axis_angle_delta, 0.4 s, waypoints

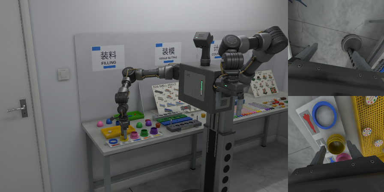R 503 -323 846, 0 0 -100, -14 -99 0, 66. L 358 523 1286, 0 0 -100, 0 -100 0, 110. Base. Camera 1178 1307 1660, -44 -85 -28, -89 46 0

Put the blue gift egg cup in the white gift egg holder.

right position: -1.1 -4.0 3.6; rotation: -0.06 -0.15 -0.99 0.5
left position: 0.0 0.0 0.0
base: 0.0 0.0 0.0
